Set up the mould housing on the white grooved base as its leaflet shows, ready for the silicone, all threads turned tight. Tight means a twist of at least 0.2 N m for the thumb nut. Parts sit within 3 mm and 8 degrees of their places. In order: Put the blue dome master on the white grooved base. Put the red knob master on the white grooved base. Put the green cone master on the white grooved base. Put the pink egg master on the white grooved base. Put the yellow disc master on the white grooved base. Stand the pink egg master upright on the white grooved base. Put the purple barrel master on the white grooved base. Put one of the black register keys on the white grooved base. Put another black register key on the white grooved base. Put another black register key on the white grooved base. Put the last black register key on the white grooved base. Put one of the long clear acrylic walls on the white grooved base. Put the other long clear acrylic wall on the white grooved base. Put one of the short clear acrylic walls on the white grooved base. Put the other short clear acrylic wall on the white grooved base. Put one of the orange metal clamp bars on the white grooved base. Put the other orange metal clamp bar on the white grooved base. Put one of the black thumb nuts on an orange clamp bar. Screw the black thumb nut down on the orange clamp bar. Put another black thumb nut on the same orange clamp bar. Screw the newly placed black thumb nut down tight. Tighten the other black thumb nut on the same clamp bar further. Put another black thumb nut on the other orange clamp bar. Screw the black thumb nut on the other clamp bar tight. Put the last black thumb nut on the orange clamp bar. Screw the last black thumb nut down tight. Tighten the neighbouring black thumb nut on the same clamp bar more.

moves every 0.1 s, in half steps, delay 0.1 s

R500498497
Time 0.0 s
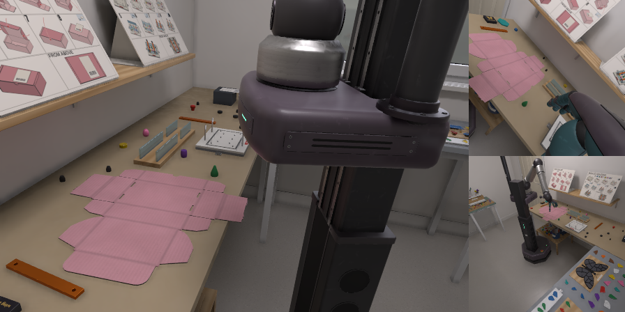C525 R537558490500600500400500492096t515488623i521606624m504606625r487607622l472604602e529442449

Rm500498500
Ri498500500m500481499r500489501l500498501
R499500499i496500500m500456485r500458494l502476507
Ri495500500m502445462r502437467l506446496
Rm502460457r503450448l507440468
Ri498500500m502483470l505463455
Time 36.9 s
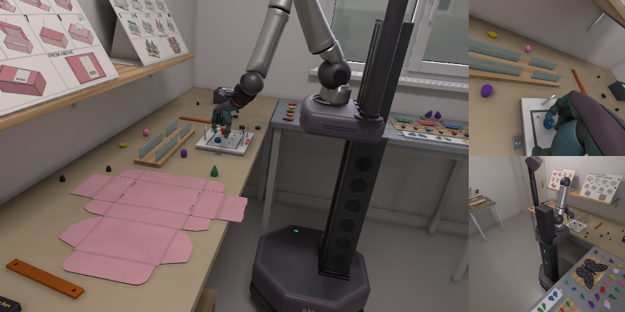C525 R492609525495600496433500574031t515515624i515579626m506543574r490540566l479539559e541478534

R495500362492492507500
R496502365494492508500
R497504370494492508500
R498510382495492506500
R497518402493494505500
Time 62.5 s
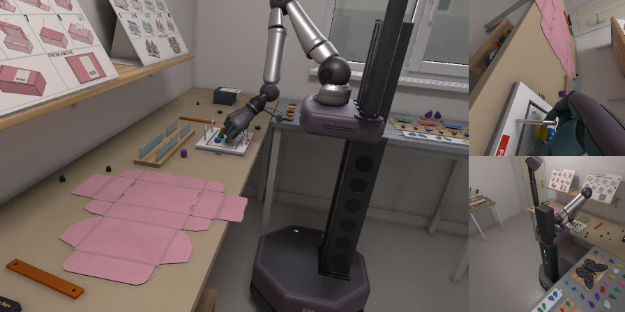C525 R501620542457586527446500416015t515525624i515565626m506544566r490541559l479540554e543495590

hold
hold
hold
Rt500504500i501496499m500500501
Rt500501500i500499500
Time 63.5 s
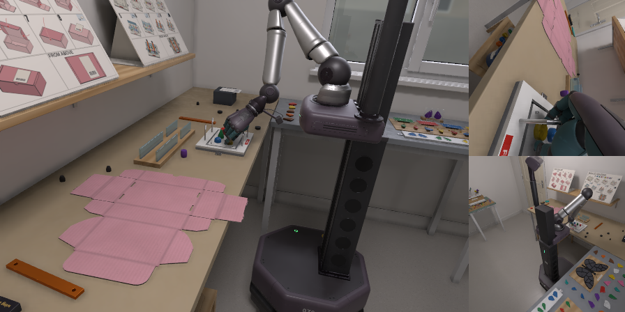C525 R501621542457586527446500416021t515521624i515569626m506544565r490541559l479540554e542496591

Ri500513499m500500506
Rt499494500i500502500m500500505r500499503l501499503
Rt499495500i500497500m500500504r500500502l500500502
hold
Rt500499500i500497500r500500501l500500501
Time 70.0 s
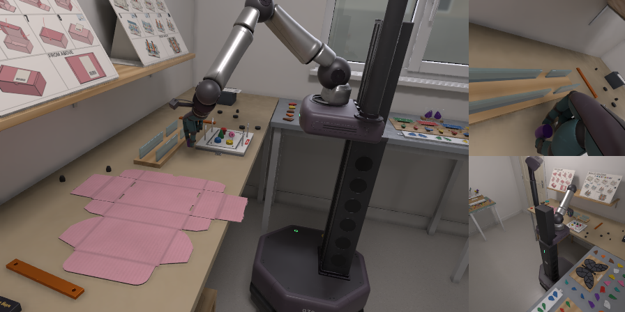C525 R469611519500600500455500589010t515528624i516562625m507544568r490540560l479540554e521496545

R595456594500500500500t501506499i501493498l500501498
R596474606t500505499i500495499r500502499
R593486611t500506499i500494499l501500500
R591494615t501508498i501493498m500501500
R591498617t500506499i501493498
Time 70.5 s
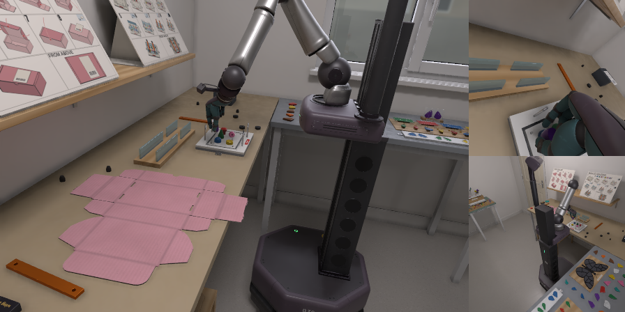C525 R488606541500600500454500589003t516533623i516557624m507544565r490542558l479541553e537482555

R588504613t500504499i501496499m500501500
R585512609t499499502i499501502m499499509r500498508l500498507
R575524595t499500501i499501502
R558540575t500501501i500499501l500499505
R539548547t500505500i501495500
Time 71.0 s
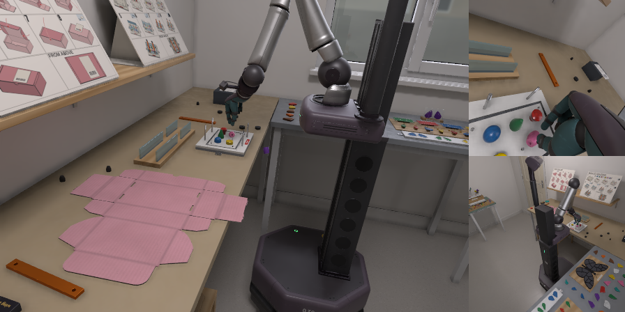C525 R503608560500600500454500589000t515534624i516556626m506543573r490540565l479539559e546476560

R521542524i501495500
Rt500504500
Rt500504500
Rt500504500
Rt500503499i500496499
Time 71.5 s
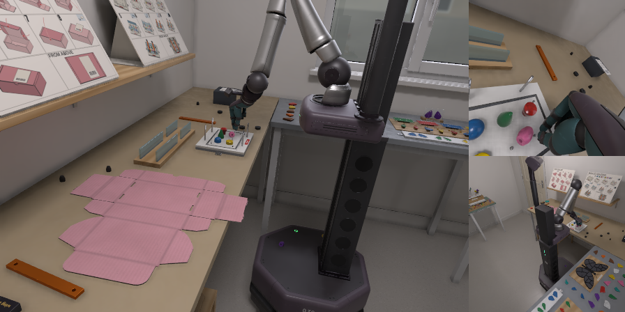C525 R506614565500600500455500589000t515539625i517552626m506543574r490540566l479539560e542480564

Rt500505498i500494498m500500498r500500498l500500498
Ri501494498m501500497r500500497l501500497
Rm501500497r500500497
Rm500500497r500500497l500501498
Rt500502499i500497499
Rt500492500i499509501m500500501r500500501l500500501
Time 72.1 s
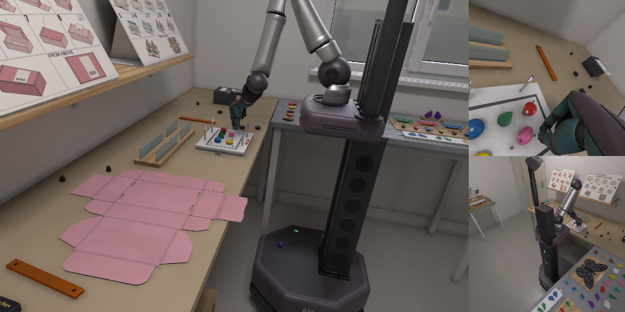C525 R506614565500600500455500589000t515540624i517551625m507543571r490540563l479539557e542480564

Rt500479500i499520501m500500503l501499502
Rt500476500i498527500m500500504r500501503l501499503
Rt500482500i499521499r500500502l500500502
Rr500500502
hold
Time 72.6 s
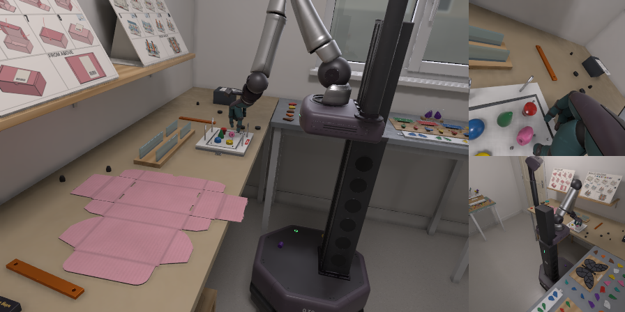C525 R506614565500600500455500589028t515517624i515576626m506543574r490541565l479539559e542480564

hold
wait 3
R502498501
R502492501
R502480501499498502500
R502470501498492504500
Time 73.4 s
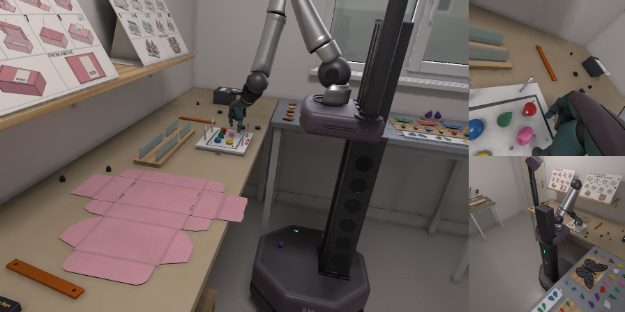C525 R506614565500600500455500589033t515514624i515580625m506543574r490540566l479539559e542480564

R504470502496482507500
R504474502494470511500
R504480502492462512500
R502480501489458512500
R501480498488456514500
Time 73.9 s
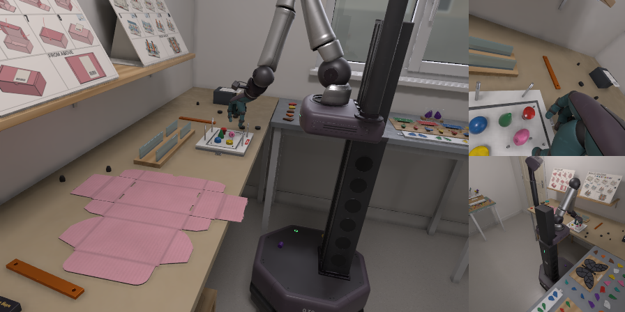C525 R506608565494600495437500578033t515514624i515580625m506543574r490540566l479539559e552474565

R500480496486456513500
R499482493486456513500
R497484492486456511500
R494488490486456511500
R492496489484456510500
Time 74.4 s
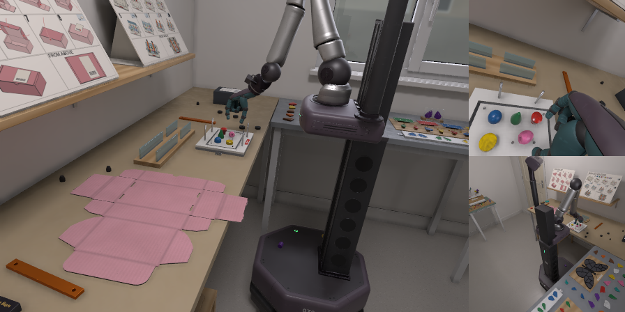C525 R505605563489598484418501557033t515514624i515580625m506543574r490540566l479539559e561472571

R490504488484456510500
R492510489484456510500
R493514492483454507500
R496516495483456507500
R496516498484458505500
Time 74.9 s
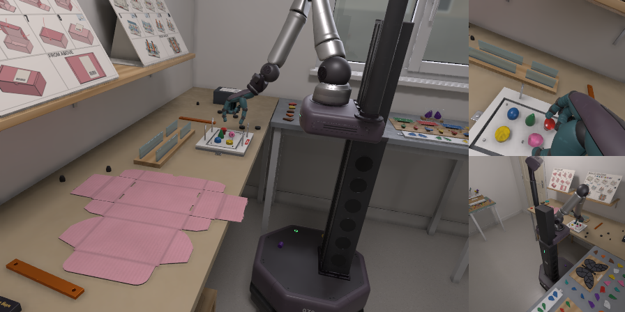C525 R503606560492595470404501528033t515514624i515580625m506543574r490540566l479539559e570480591

R497516501484462505500
R499514502487466504500
R499512502489472503500
R499510502493480501500
R500508500496486500500
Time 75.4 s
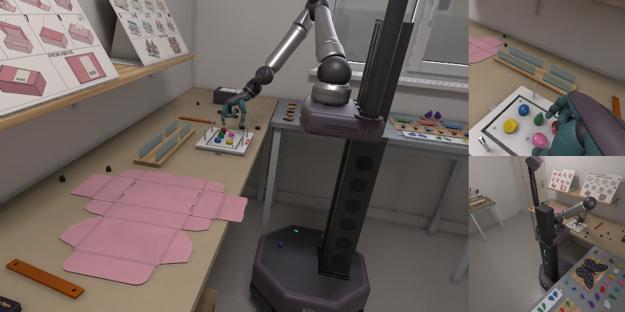C525 R503610560498591459400500503033t515514624i515580625m506543574r490540566l479539559e582497612

hold
hold
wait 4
R502498496
hold
hold
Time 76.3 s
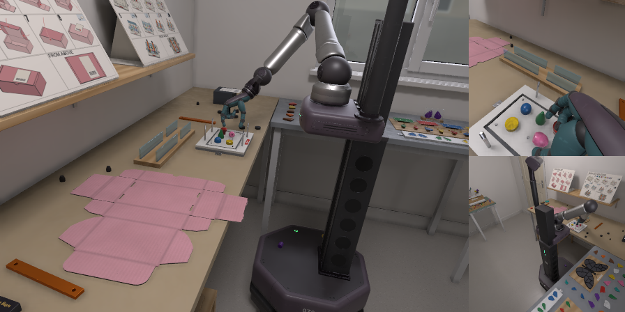C525 R503610560501591458400500499033t515514624i515580625m506543574r490540566l479539559e584502615

R501500498
hold
hold
R501514498500506500500t500506500i500495500
R503528499500510500500
R503540499498512499500t500506500i500495500
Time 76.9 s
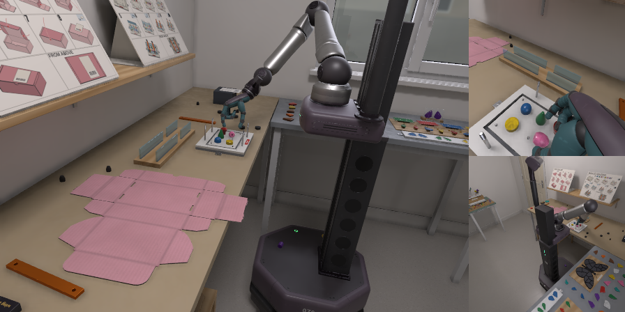C525 R503612560500591458400500501027t515518624i515576625m506543574r490540566l479539559e582502615

R503542499500512500500t500504500i500495500
R503538499t500504500i500495500
R503530499t500504500i500495500
R503520499500502500500t500504500i500495500
R501512498t500504500i500495500
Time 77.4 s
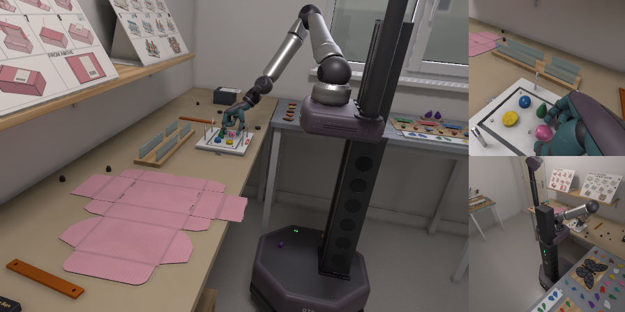C525 R503620560497590457400500506018t515524624i515569625m506543574r490540566l479539559e577507617

Rt500504500i500495500
Rt500504500i500495500
Rt500505500i500495500
Rt500502499i500498499
Rt501506498i501494498m500500499r500500499l500500499
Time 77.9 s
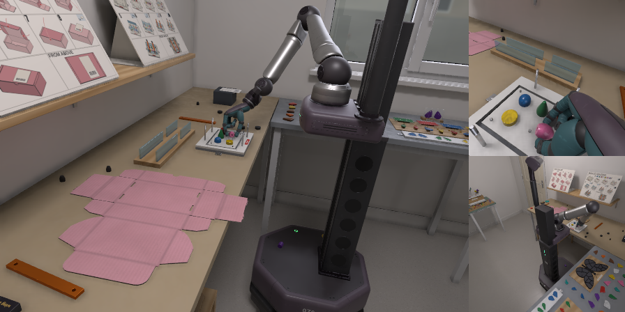C525 R503620560497590457400500507012t515527625i515565626m506543574r490540566l479539559e576507617

Rt501510497i502490497m500500497r500500497l501500497
R501490498502500501500t501511497i502489497
R501474498509498500500i501489497m500500497r500500497l501501497
R501456494518496500500m500500497r500500497
R502446488528494499500m500500497l500500498
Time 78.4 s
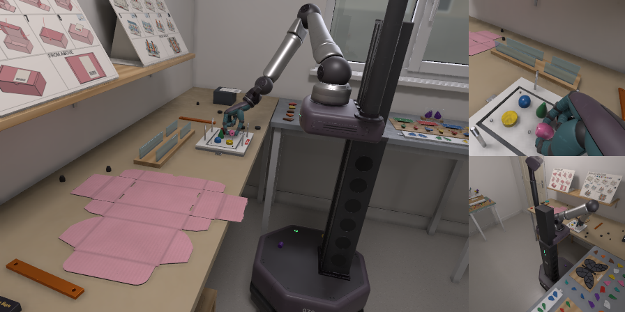C525 R503618560497591460400500506010t515529624i516564625m506544571r490540562l479540556e576505616

R501440476537492499500m500500497r500500497l500500498
R500438464544490498500
R501444451546490499500m500500497r500501497l500501498e441374305
R501454442545490501500e450402305
R502466436545492501500m500500497l500501498e461430322
